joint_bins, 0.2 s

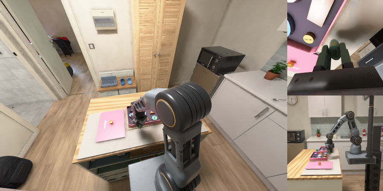R joints -15 11 129 0 40 65, 385 87 987, 0 0 -100, -76 -64 0, 25. Torso joints 546. Base. Camera 21 146 1581, 73 -18 -66, -24 -97 0

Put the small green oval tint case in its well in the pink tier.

157 129 126 130 129 113 42 128 128 128 128
